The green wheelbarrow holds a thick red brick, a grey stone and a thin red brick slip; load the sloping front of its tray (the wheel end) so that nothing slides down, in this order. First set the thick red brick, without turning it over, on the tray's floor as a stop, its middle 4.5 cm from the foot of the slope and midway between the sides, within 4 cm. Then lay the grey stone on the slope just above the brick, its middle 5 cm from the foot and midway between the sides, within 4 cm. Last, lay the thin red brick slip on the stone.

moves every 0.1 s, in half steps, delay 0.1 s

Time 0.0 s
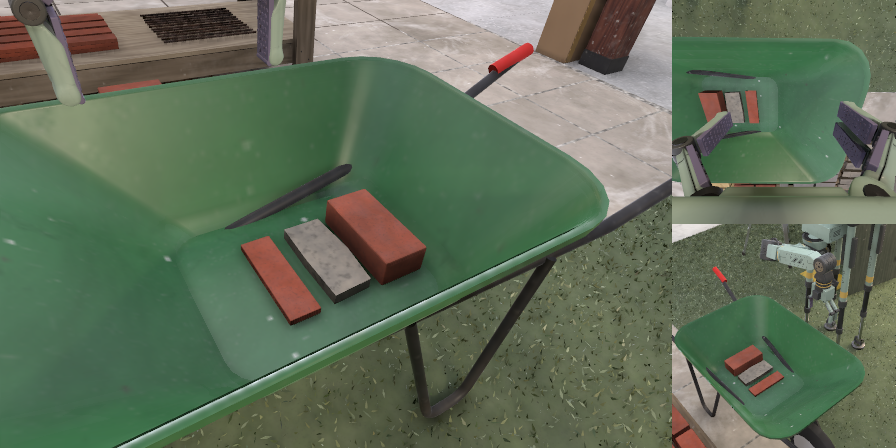C540 R475533323500600500415500447120e551493367

hold
R503504506
R507512513
R517526528
R529542545
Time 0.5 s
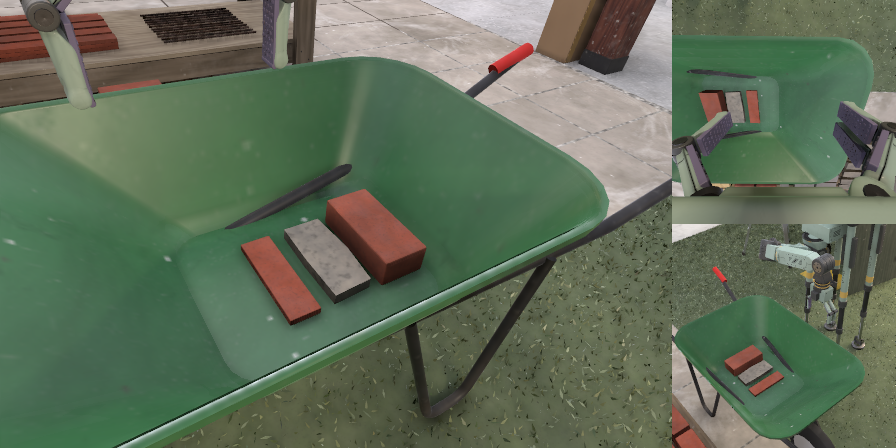C540 R477535326500600500415500447120e554494370

R537556560
R542562568
R544566570
R546568573
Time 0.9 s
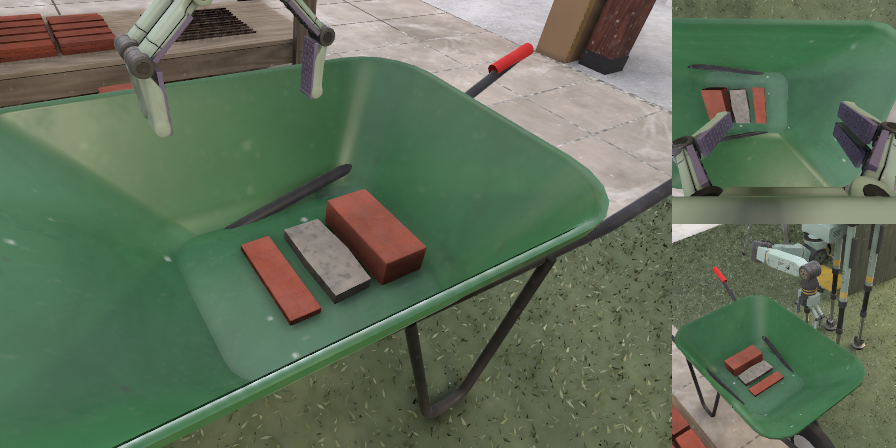C540 R485548340500600500415500447120e565501380

R544566572
R546566573
R544566574
R544566574
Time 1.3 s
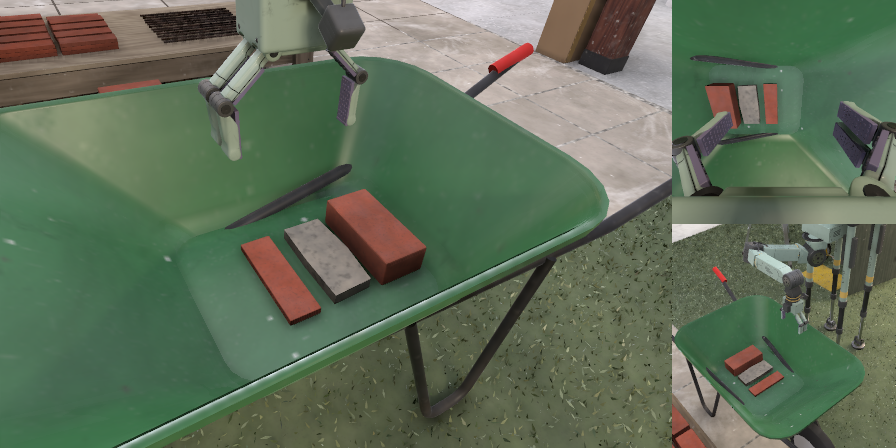C540 R496563357500600500416500446120e579509388

R544568574
R546568571
R544566570
R544566572
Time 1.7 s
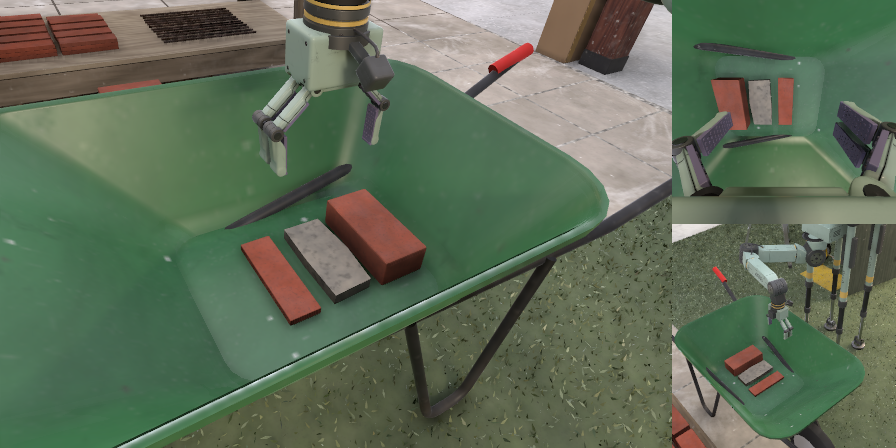C540 R504576370500600500416500446120e592518392

R544564572
R546566571
R546566571
R544568574
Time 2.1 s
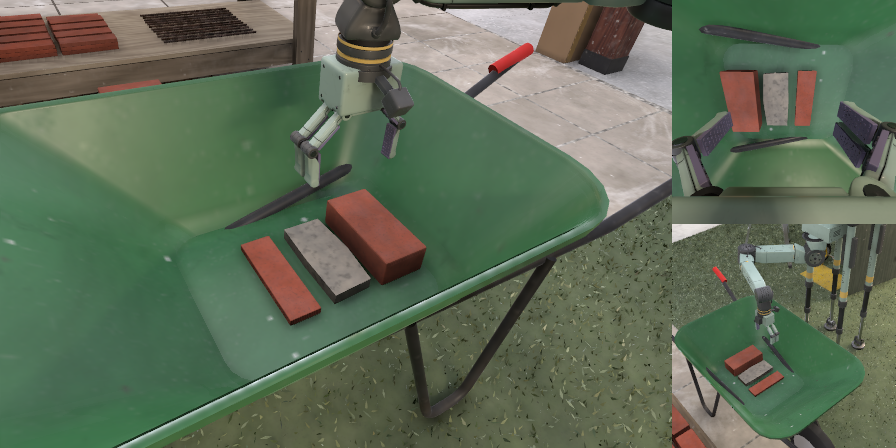C540 R513590385500600500416500447120e603525394

R542566572
R542570568
R539574560
R536578556
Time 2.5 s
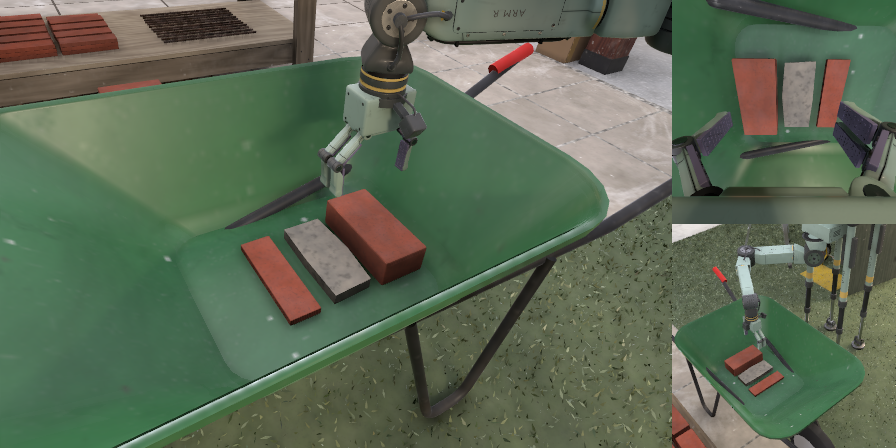C540 R523607401500600499416500446120e611532393

R532580551
R525578542
R522578534
R517576528
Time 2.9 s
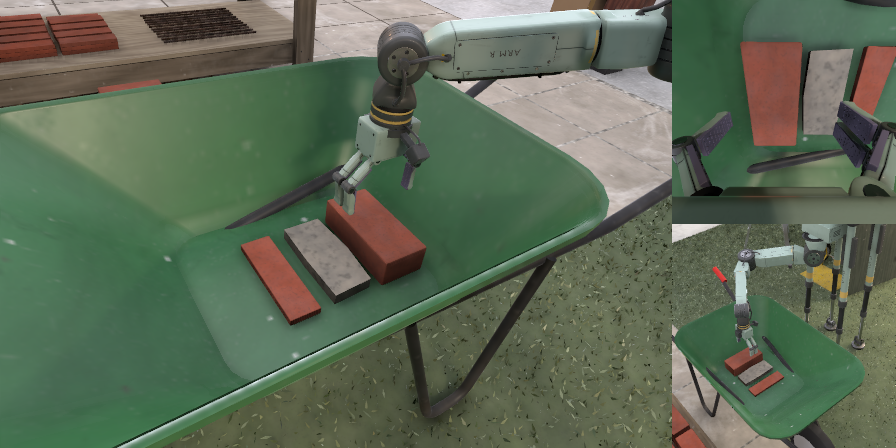C540 R528624409500600499415500447120e614540393

R512562521
R507546513
R505524506
R502508502
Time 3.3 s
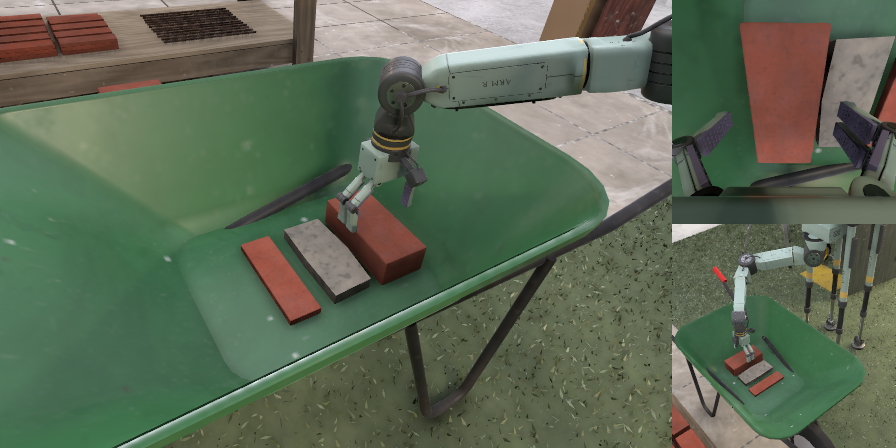C540 R530632412500600500416500446120e614545392

hold
hold
R500500500500500500491
R498508500
R496518498
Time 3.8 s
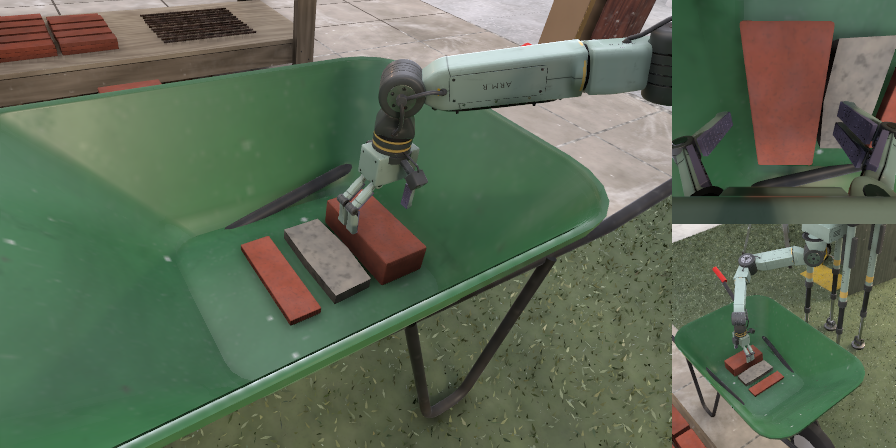C540 R530632412500600500416500446116e614545392

R496532498
R498538500
R500536500
R498524500
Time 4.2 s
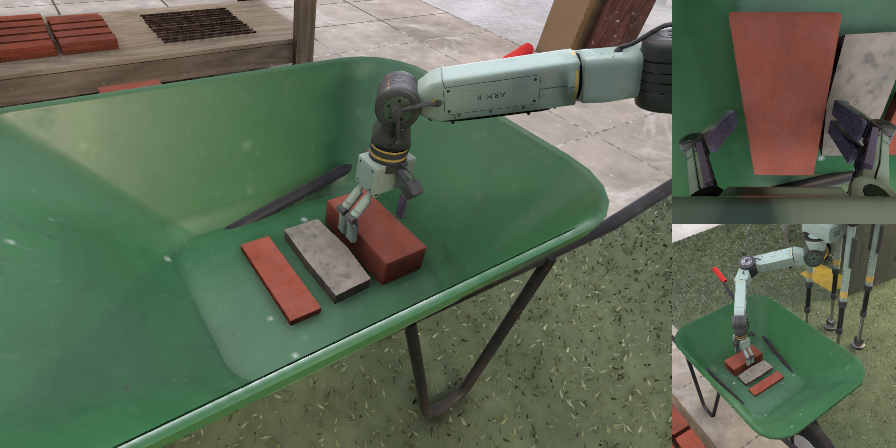C540 R529639412500600500415500447111e612549391

R500512500
hold
hold
R500500500500502500460
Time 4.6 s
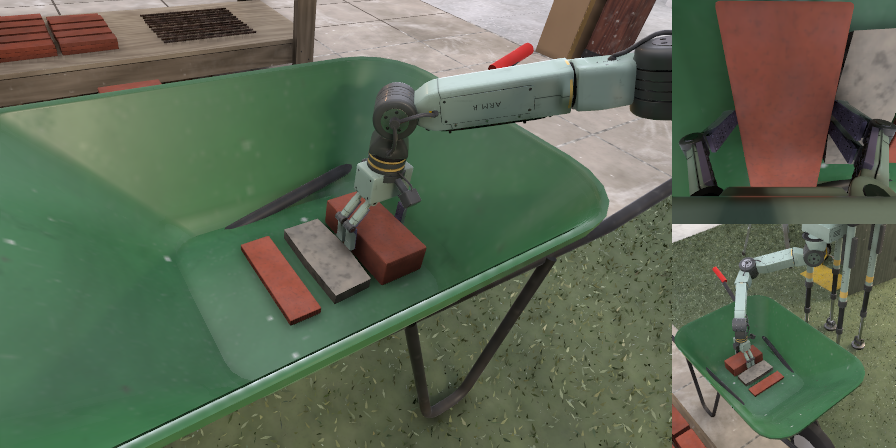C540 R529641412500600500416500446111e612550391

R500500500500502500460
R500500500500500500460
R500500500500500500460
R500500500500500500460
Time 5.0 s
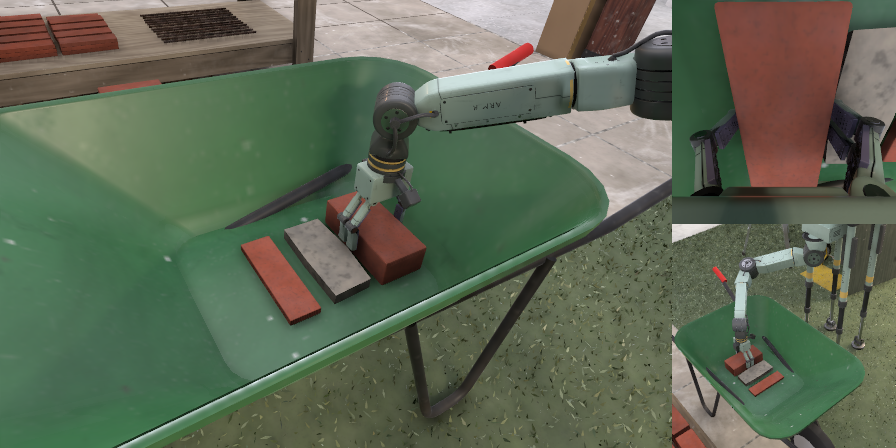C540 R529641412500600500415500447093e612550391

R500500500500500500490
R500500500500500500490
R500500500500500500490
hold
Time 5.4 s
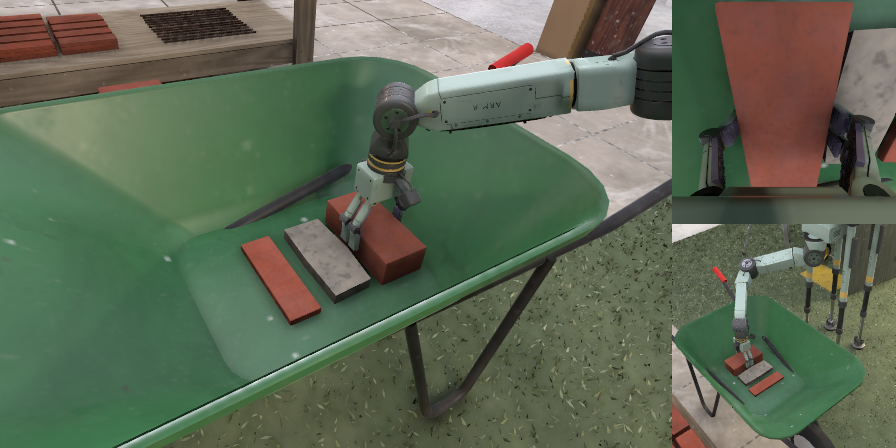C540 R529641412500600500415500447092e612550391

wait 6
R500494500
R500488500e504500500
R500472500e506492501
R500456500e508480503
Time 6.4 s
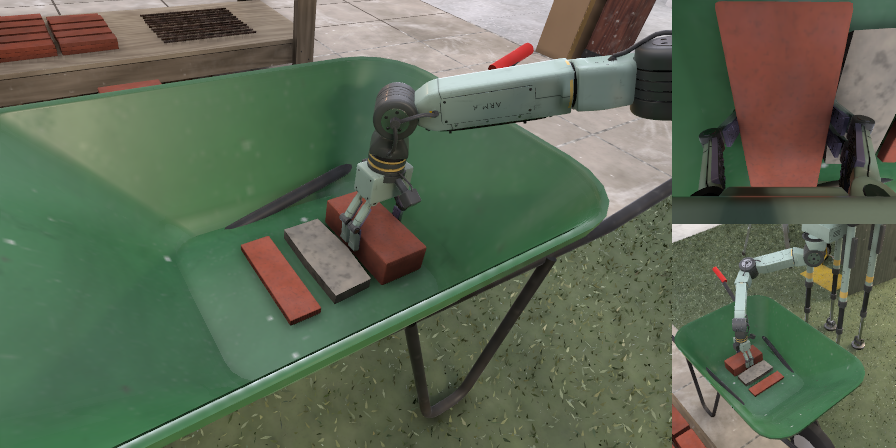C540 R529641411500600500415500447092e612550391

R496442502e507470505
R496430502e510474503
R498442502e506478503
R498462502e504486502
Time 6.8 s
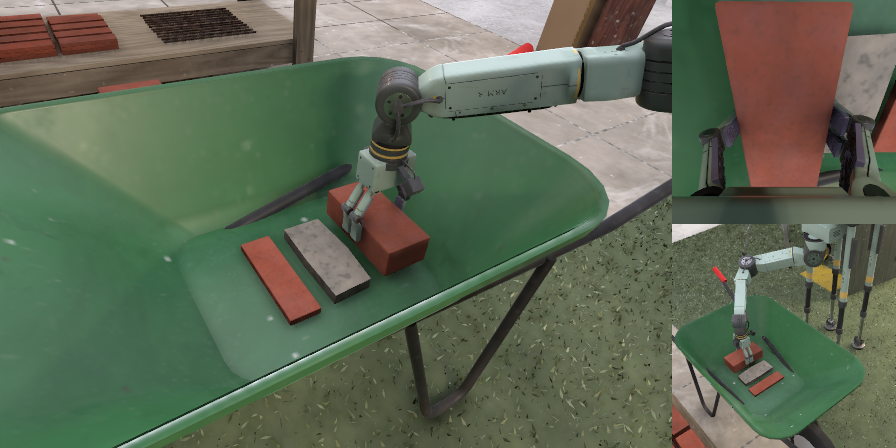C540 R529631412500600500415500447092e614546392

R500482500e500492502
Re498490502
hold
hold
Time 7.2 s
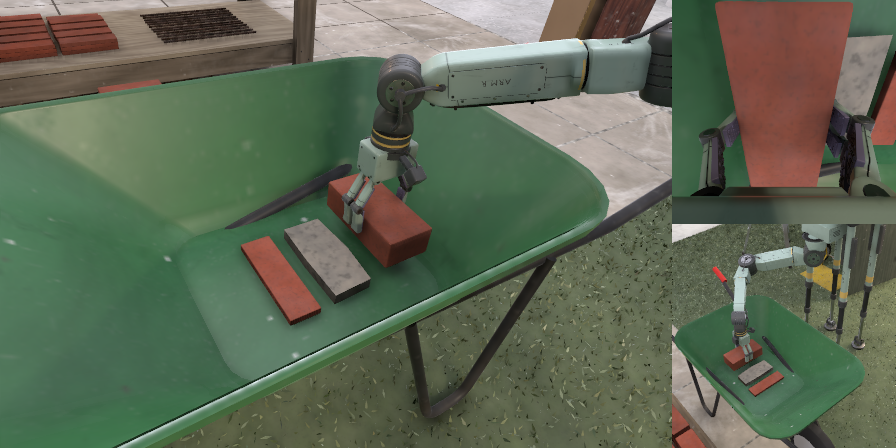C540 R529630412500600500415500447092e614545392

hold
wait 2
R500484500
hold
hold
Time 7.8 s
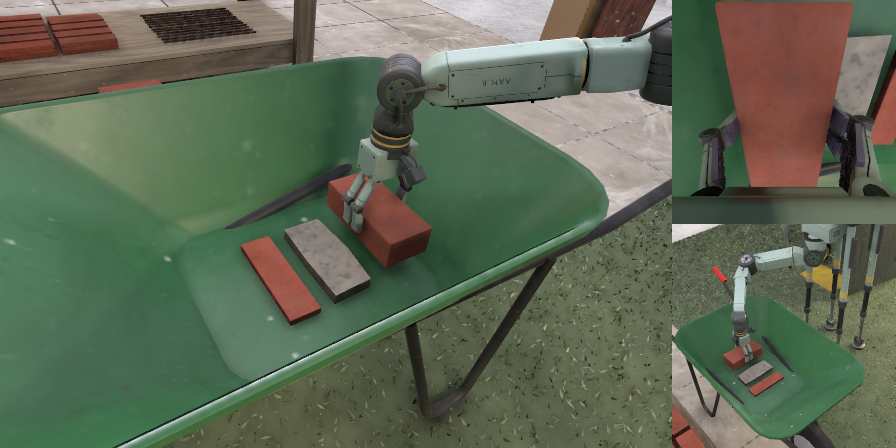C540 R529630412500600500415500447092e614545392

hold
R494486497
R485486490
R467486477
R452486467500502500500
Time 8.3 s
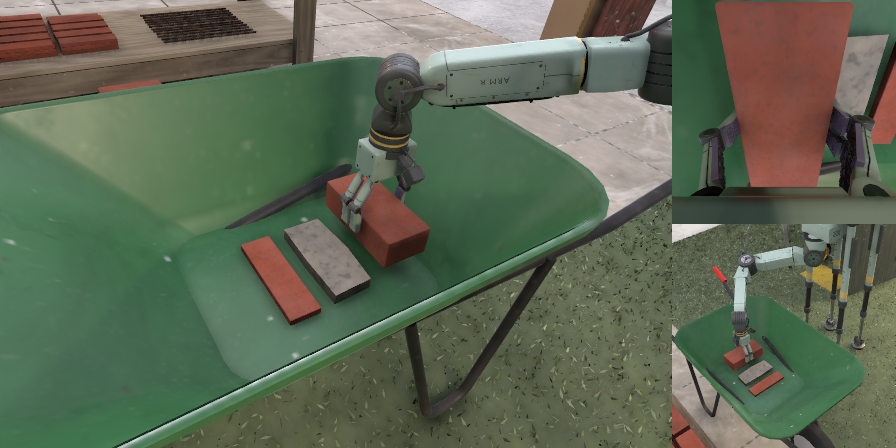C540 R527630410500600500415500447092e611545392

R433486457
R422486450
R416486445500502502500
R411486443
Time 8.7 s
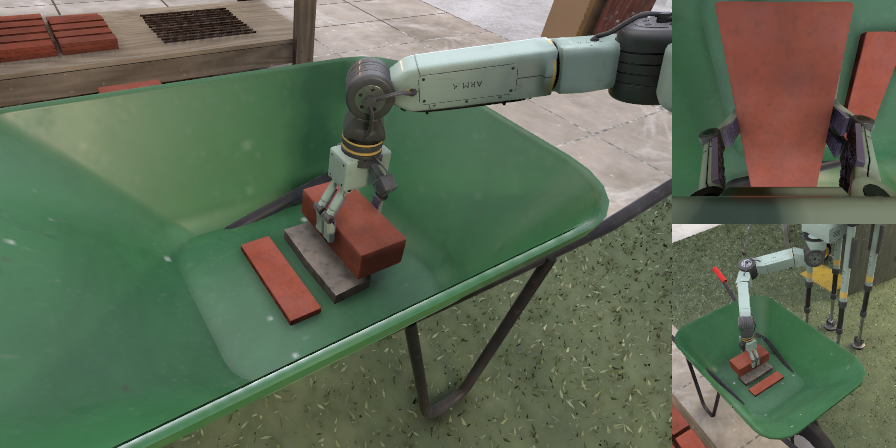C540 R513630401501600499415500448092e598546392

R411486443
R413486443500502500500
R416486445
R413486443500502502500
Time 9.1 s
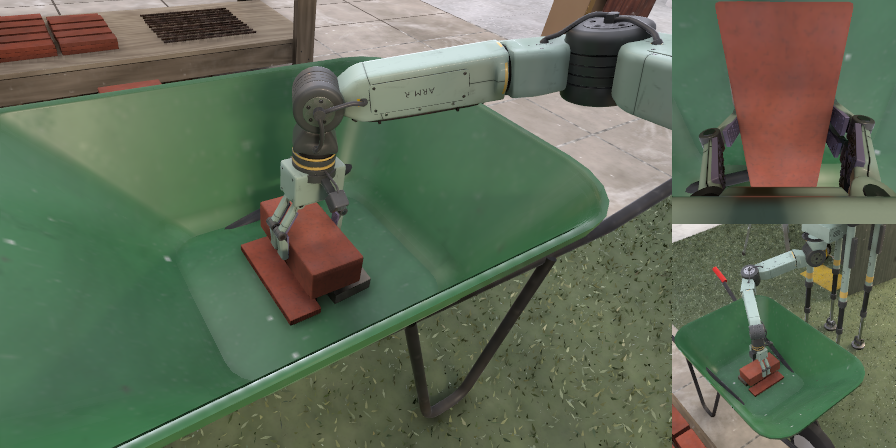C540 R494630389501600499413500450092e579547389

R416486445e425512472
R416484445500502502500e420512467
R424490452e426506466
R437496461e438502469
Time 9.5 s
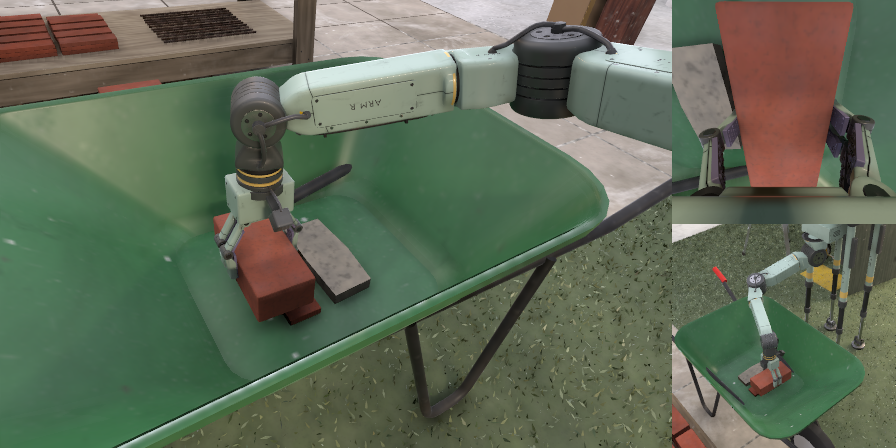C540 R477630377501600499413500451092e563550382

R457510473e455506475
R474518485e470510481
R490522497502502502500e487514489
R496520498e491514493
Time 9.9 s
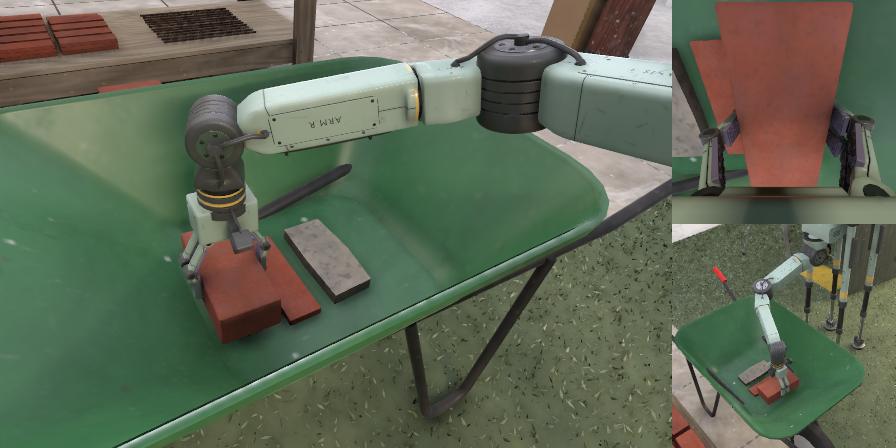C540 R468635372500600499413500452092e556553377

R500514500e498510496
R500518502500500500514e498504496
hold
R502496500
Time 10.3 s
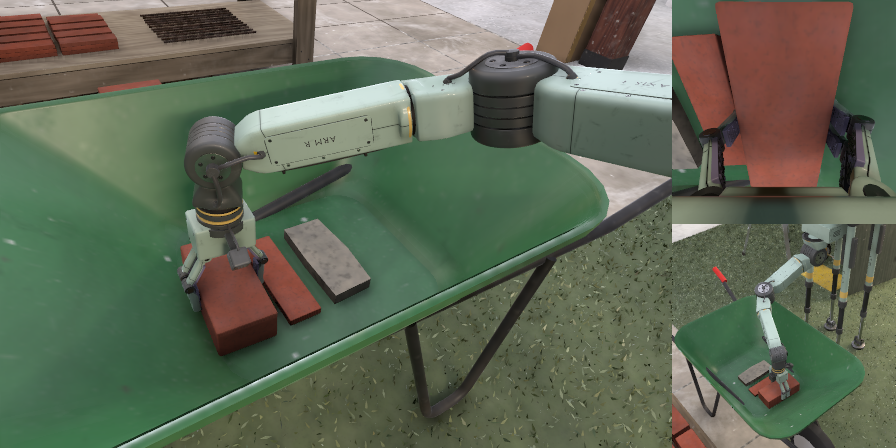C540 R468640372500600500412500452096e555554376

R504504498
hold
hold
hold
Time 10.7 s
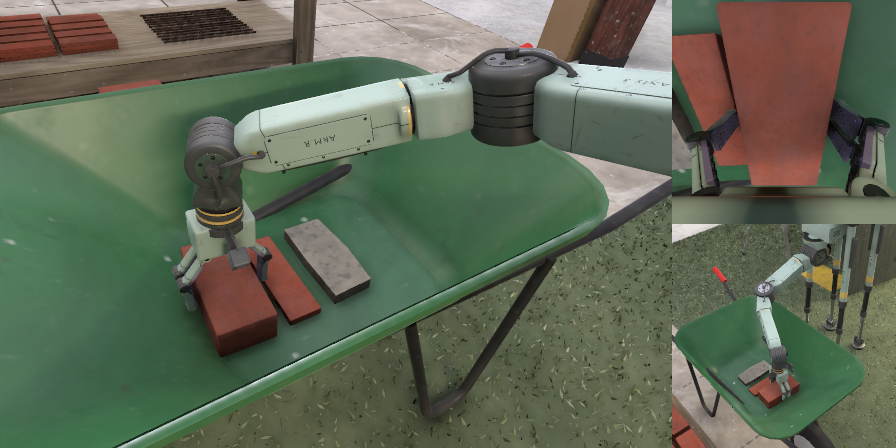C540 R468641372500600500412500452106e555555376

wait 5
R500502500
hold
hold
hold
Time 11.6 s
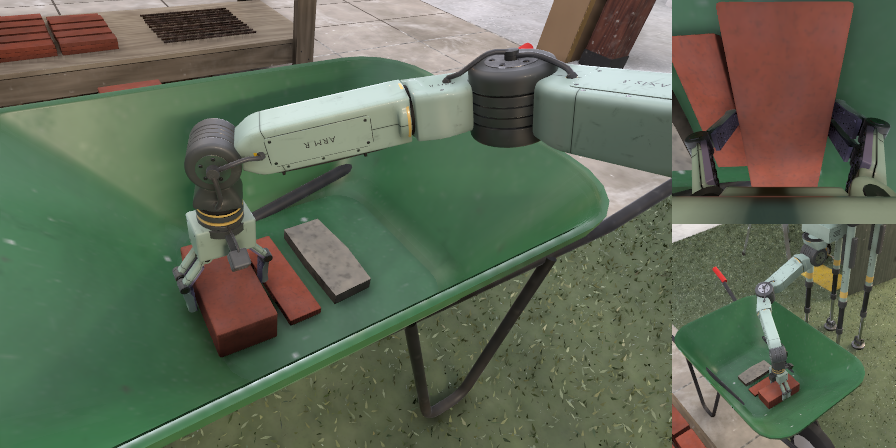C540 R468641372500600500412500452106e555555376

R500486500
R500470500500498500500
R502446502
R507432505500498500492
